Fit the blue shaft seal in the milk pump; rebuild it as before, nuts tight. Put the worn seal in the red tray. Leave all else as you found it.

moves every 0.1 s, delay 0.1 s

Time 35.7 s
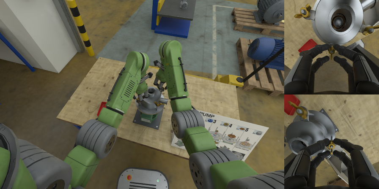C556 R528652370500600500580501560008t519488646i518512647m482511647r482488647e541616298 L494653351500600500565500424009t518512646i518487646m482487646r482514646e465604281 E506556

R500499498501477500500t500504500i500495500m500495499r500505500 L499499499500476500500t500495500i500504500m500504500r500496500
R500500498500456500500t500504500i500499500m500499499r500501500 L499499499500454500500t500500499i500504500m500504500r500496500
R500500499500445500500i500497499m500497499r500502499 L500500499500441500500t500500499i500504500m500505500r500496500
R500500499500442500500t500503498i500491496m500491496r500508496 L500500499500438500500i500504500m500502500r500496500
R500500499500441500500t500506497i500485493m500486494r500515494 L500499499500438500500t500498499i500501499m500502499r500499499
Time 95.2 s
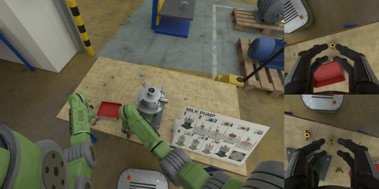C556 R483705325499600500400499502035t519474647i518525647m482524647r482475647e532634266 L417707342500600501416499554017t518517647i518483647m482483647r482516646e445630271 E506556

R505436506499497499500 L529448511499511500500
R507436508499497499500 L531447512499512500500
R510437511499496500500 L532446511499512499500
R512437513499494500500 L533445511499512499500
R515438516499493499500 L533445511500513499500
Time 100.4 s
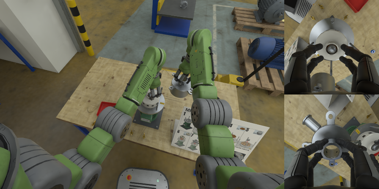C556 R557646374499600498412498452016t520485644i518517645m482520645r482480646e553595298 L511655360499600499452500588044t518530647i518470647m482471647r482530647e475606293 E506556

R505552500i501458472m501455470r501546469 L498512498
R504552500i501458473m501455470r501546469 L498507498
R503552500i501458473m501455470r501546469
R503552500i501458473m501455470r501546469
R502551499t497526486i501458473m501454470r501546469
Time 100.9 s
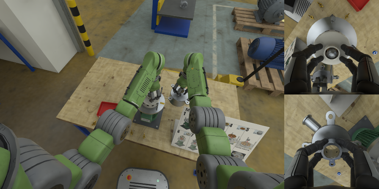C556 R560676375499600499412499452016t520485644i518517645m482520645r482480646e555608298 L511660360500600500452500587044t518530647i518470647m482471647r482530647e475610293 E506556

R501545499i502458473m501454470r501546469
R500537499i502458473m502454470r502546469
R499527499i502458473m502454470r502546469
R498520499i502459473m502454470r502546469
R498514499i502459473m502454470r502546469
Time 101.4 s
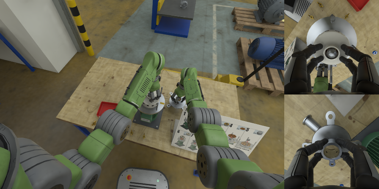C556 R562698375499600499412499452017t520485644i518517645m482520646r482480646e555614300 L511660360500600500452500587044t518530647i518470647m482471647r482530647e475611293 E506556

R498509499i502459473m502454470r502546469
R498503499i502459473m502454470r502546469
Ri502459473m502454470r502546469
Ri502459473m502454470r502546469
R499496498i502459473m502454470r502546469
Ri502459473m502454470r502546469
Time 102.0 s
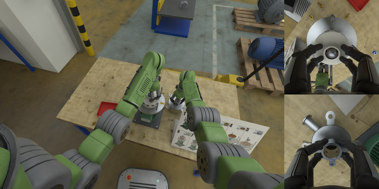C556 R562703375500600500412499452017t520485644i518517645m482520646r482480646e555615302 L511660360500600500452500588044t518530647i518470647m482471647r482530647e475611293 E506556

Ri502459473m502454470r502546469
R498496498i502459473m502454470r502546469 L498498498
Ri502459473m502454470r502546469
R498496498i502459473m502454470r502546469
Ri502459473m502454470r502546469
Ri502459473m502454470r502546469
Ri502459473m502454469r502546468
R499498498t499514494i501477489m501474488r501527488 Lt500494500i500506500m500507500r500495500
Rt500499500i500499500m500499500r500501500 Lt500488500i500512500m500512500r500489500
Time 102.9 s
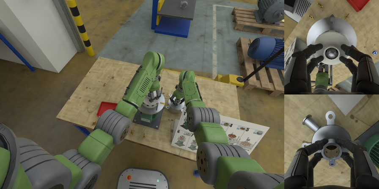C556 R561703375500600500412499452017t520485644i518517645m482520646r482480646e555615302 L511660360500600500452500588044t518530647i518470647m482471647r482530647e475610293 E506556

Ri500501500m500501500r500499500 Lt500487500i500513500m500513500r500488500
Rt499499500i500501500m500501500r500499500 Lt500494499i500506499m500506499r500490500
Rt499499500i500501500m500501500r500499500 Lr500498499
Rt500498500i500502500m500501500r500499500 Lt500489496i500514495m500516494r500487495
Rt499489501i500509500m500508500r500493500 Lt500481492i500526489m500528488r500475489
Rt499482501i500517501m500515500r500486500 Lt500476489i500533483m500535482r500467484
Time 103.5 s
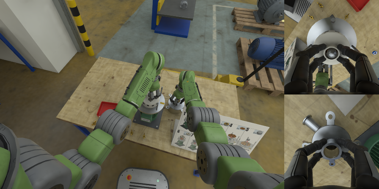C556 R561702375500600500412500452024t520481645i518521646m482523646r482476647e555615302 L511660361500600500452500588025t518520647i518479647m482479647r482521647e475610293 E506556

Rt498483501i500514501m500513500r500488500 Li500532484
Rt499492501i500507501m500506500r500494500 Li500530485m500534483
Rt500499500 Li500529486m500533484
Lr500468485
R499491499t500501500 L499490499
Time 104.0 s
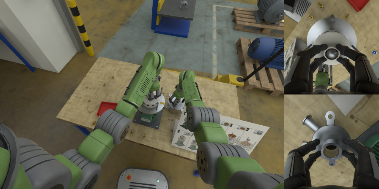C556 R561702375500600500412500452055t519464646i518535647m482536646r482464647e555615302 L511660360500600500452500588018t520517646i518483645m482481646r482521646e475611293 E506556

R499477499 L499475499
R499462498 L499458499
R500451497 L499445498
R500444497 L498440498
R500440498e500491501 L496443499e501453505
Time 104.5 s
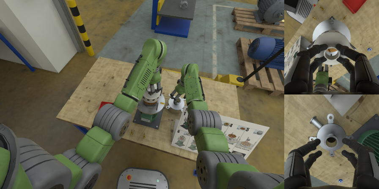C556 R561686375500600500412500452054t518465647i518535647m482535646r482465647e555614298 L511642360500600500452500587018t520517646i518483645m482481646r482521646e476602294 E506556

R500440497e500497503 L486455500e495458501
R500440496 L471468501
R500447493 L455486501
R501453489e501486503 L443499500e475504493
R503463477499499500500 L437512500e474515493
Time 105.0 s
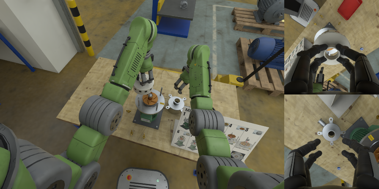C556 R562657373500600501412500452054t518465647i518535647m482535646r482465647e555611297 L497626361500600500452500588018t520517646i518483645m482481646r482521646e470587293 E506556

R506470463 L437521501t498480491i501529486m501533484r501468484
R509478453 L440528500
R510487451 L443534499
R509492457 L446536500
R507496466 L448539501i501529486m501533484r501468484
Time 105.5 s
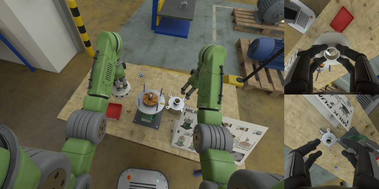C556 R566646354500600502413501451054t518465647i518535647m482535646r482465647e556610283 L466640362501600500452501588018t520517646i518483645m482481646r482521646e458598289 E506556

R505498477 L450542502i501529486m501533484r501468484
R502499489 L451544502i501529486m501533484r501468484
L452544501i501529486m501533484r501468484
L453544501i502529486m501533484r501468484
L453544501i502529486m502533484r502468484
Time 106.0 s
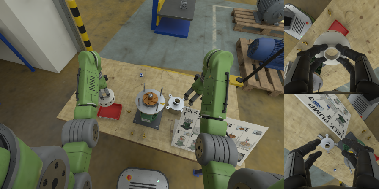C556 R568645346500600500413500451054t518465647i518535647m482535646r482465647e556609274 L440663362501600499452501588018t520517646i518483645m482481646r482521646e449610287 E506556

L453545500i502529486m502533484r502468484
L453545500i502529487m502533484r502468484
L454545500i502529487m502533484r502467484
L454544501i502529487m502533484r502467484
L455543501i502529486m502533484r502467484
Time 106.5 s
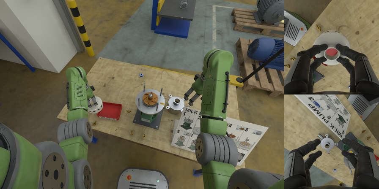C556 R568645346500600500413500451054t518465647i518535647m482535646r482465647e556609274 L416687363501600499452501588018t520517646i518483646m482481646r482521646e440618290 E506556

L461538501i502529486m502533484r502467484
L469532500i502529486m502533484r502467484
L478526500i502529486m502533484r502467484
L488522500i502529486m502533484r502467484
L496517500i502529486m502533484r502467484
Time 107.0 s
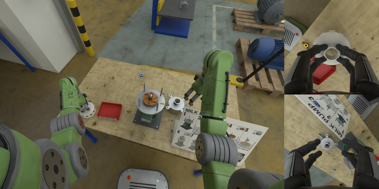C556 R568645346500600500413500451054t518465647i518535647m482535646r482465647e556609274 L399706363501600499452501588018t520517646i518483646m482481646r482521646e431620296 E506556

L500513500i502529486m502533484r502467484
L501508499i502529486m502533484r502467484
L501503499i502529486m502533484r502467484
Li502529486m502533484r502467484
Li502529486m502533484r502467484
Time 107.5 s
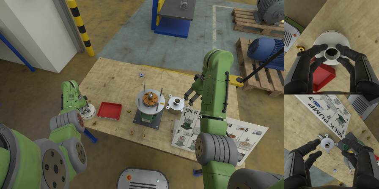C556 R568645346500600500413500451054t518465647i518535647m482535646r482465647e556609274 L398712363500600500452500588018t520517646i518483646m482481646r482521646e429621298 E506556

Li502529486m502533483r502467483
Li503529486m502533483r502467483
R501500499 Li503529486m503533483r503467483
R502501499 L502499500i503529486m503533484r503467484
Li503529486m503533484r503467484
R502500498 L502498499i503529486m503533484r503467484
Li503529486m503533483r503467483
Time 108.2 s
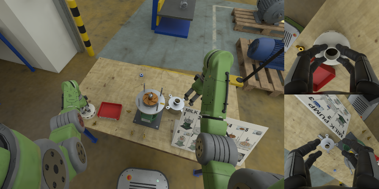C556 R568645346500600500413500451054t518465647i518535647m482535646r482465647e556609274 L399712364500600500452500587018t520517646i518483646m482481646r482521646e430621298 E506556

Lt498481492i503529486m503533484r503467483
L500499499t499485494i502522490m502526489r502474489
L500499499500499500500t499495498i501508497m501509497r501491497
Lt500501500i500499500m500499500r500501500
Li500499500m500499500r500501500
L501499499500501500500t500501500i500499500m500499500r500501500
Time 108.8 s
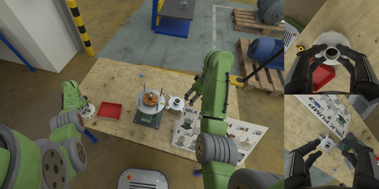C556 R568645346500600500413500451054t518465647i518535647m482535646r482465647e556609274 L399712364500600500451500587023t520519646i518480646m482479647r482523646e430621298 E506556

Lt500502500i500499500m500498500r500501500
L501497499t500506500i500494500m500495500r500505500
L501484499t499511500i500489500m500491500r500509500
L504470499500503501500m500493500r500509500
L517463498500512501500t499505500i500495500m500496500r500503500
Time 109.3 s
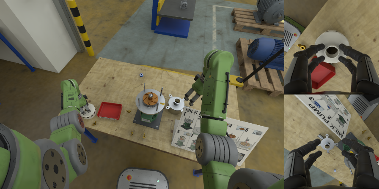C556 R568645346500600500413500451054t518465647i518535647m482535646r482465647e557609274 L399707364500600500452500588039t519528646i518473646m482472647r482529646e430621298 E506556

L532462496500523500500
L544460496500532499500r500498500
L550459496500537499500
L553460496499539500500
L554460496499540500500
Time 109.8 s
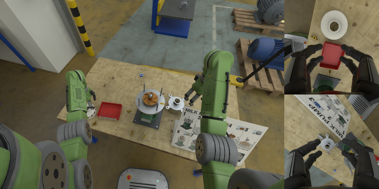C556 R568645346500600500413500451054t518465647i518535647m482535646r482465647e556609274 L418687363500600501499499600045t519530646i518470646m482470647r482530646e440620289 E506556

L554459496499540499500
L554459496499540499500
R500499499 L554460496499540499500
L554460496499541500500
L554461495499541500500
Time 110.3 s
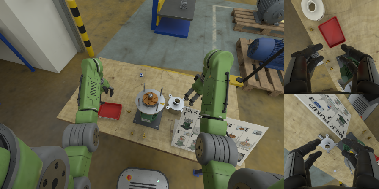C556 R568645346500600500413500451054t518465647i518535647m482535646r482465647e556609274 L445667361500600501565500576045t519530646i518470646m482470647r482530646e449613284 E506556

L555462495499541499500
L555466495499541499500e517484506
L555470496499542499500e518488509
L555475496499542499500e519491510
L555479496500542499500
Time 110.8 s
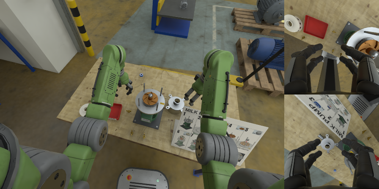C556 R568645346500600500413500451054t518465647i518535647m482535646r482465647e556609274 L474649360500600500599500511045t519530646i518470646m482470647r482530646e458604285 E506556

L555485495500541500500
L554490495500540500500
L551500495500538499500
L545511496500534499500
L530522497500523499500
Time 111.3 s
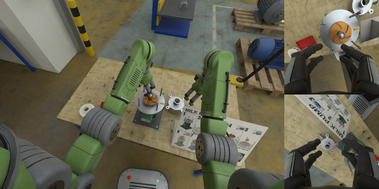C556 R568645346500600500413500451054t518465647i518535647m482535646r482465647e556609274 L502645358499600500582501443045t519530646i518470646m482470647r482530646e469597289 E506556

L515530498500513499500
L504529499
L500524499
L499518499
L498514499
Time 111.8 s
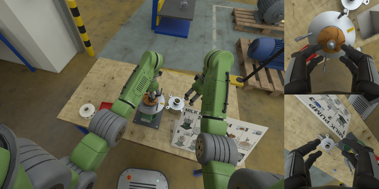C556 R568645346500600500413500451054t518465647i518535647m482535646r482465647e556609274 L508658358500600500571500429045t519530646i518470646m482470647r482530646e473603290 E506556

L499507499
hold
hold
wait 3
R498499499 L498499499
L498500498
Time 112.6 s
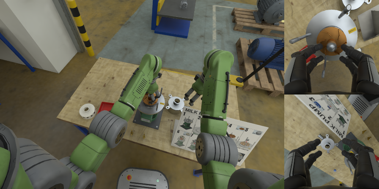C556 R568645346500600500413500451054t518465647i518535647m482535646r482465647e556609274 L508661358500600500571500430045t519530646i518470646m482470647r482530646e472605289 E506556

R498499499 L498500498
hold
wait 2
L500499500t500495500i500505500m500506499r500495500
L500499500500499500500t500490500i500511500m500512499r500489500
L500499499t500489500i500512500m500512500r500488500
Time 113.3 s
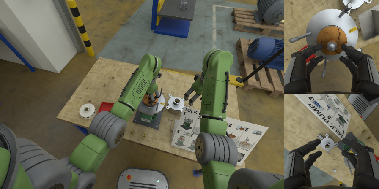C556 R568645346500600500413500451054t518465647i518535647m482535646r482465647e556609274 L508661358500600500571500430043t519529646i518471646m482471647r482529646e472605289 E506556

Lt500489500i500512500m500511500r500488500
Lt500496499i500506498m500506498r500494498
L500499499500496500500t500486494i500520491m500520491r500480491
L502500497500476500500t500475487i500536480m500533481r500467481
L505499495500455500500t500470483i500542473m500536476r500464476e503504500
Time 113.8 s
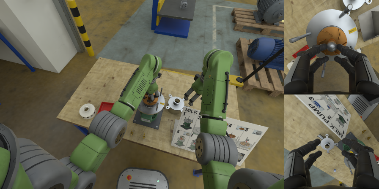C556 R568645346500600500413500451054t518465647i518535647m482535646r482465647e556609274 L508661358500600500573500432020t519518646i518482646m482488644r482512644e472605289 E506556

L508498496501443500500m500528482r500472482e504504500
L509498497501440500500t500469483i500542473m500529481r500471481
L508497500501440500500
L508497502500440500500
L507497504500439500500
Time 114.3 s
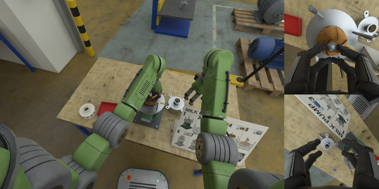C556 R568645346500600500413500451054t518465647i518535647m482535646r482465647e556608274 L512661357500600500598500520017t518517645i518484645m482495641r482505641e474608290 E506556

L506497505501439500500
L505498506501439500500
L503498507501440500500
L501497508501440500500
L499497508501439500500
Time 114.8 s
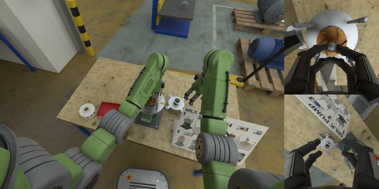C556 R568645346500600500413500451054t518465647i518535647m482535646r482465647e556608274 L516661360500600500527500596017t518516645i518483645m482495641r482505641e477611294 E506556

L497497508500439500500
L495498507500440500500
L493498506501440500500
L492497505501440500500
L491498503500440500500
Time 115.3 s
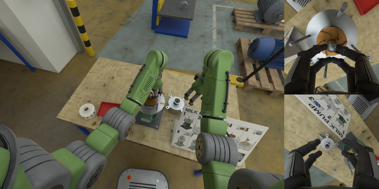C556 R568645346500600500413500451054t518465647i518535647m482535646r482465647e556608274 L514661364500600500426500568017t518516645i518483645m482495641r482505641e478615297 E506556

L490498501500439500500
L490498499500439500500
L490498497499440500500
L491498495499440500500
L492497494500440501500
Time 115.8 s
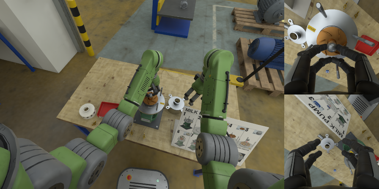C556 R568645346500600500413500451054t518465647i518535647m482535646r482465647e556608274 L510661365500600500406500465017t518516645i518483645m482495641r482505641e476619298 E506556

L493497492500440500500
L495498491500439500500
L497498490499439500500
L499498491499444500500
L499498494500464500500
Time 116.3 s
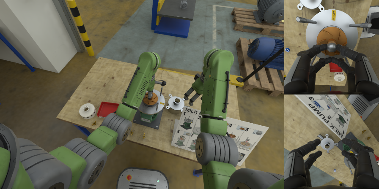C556 R568645346500600500413500451054t518465647i518535647m482535646r482465647e556608274 L507661361500600500488500401017t518516645i518483645m482495641r482505641e475624296 E506556

hold
hold
hold
L499498499500499499500t500477489i500534482m500523486r500477486
Lt500492497i500513496m500508496r500491496
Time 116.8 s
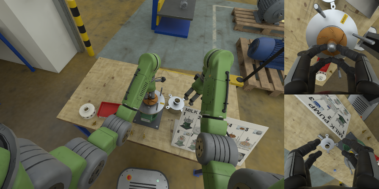C556 R568645346500600500413500451054t518465647i518535647m482535646r482465647e556608274 L507661360500600500520500402017t518517645i518484645m482495641r482505641e474625295 E506556

Lt500501500i500500501m500500501r500500501
L499498500500505500500t500501500i500499500m500499500r500501500
L499499503500525500500t500501499i500498499m500499499r500501499e500492504
L500499506500547500500t500501499i500498499m500499499r500502499
L501499507500558500500t500505500i500495500m500492501r500508501
